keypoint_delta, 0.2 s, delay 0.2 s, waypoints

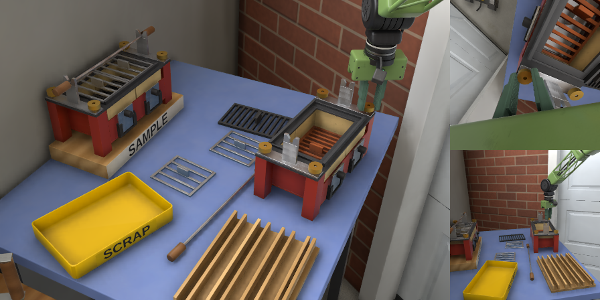R 332 670 1042, 0 100 0, -100 0 -6, 25. Base. Camera 797, 1 60 80, 100 -1 0

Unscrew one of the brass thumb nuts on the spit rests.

R500497501472500510530500489 B500500500
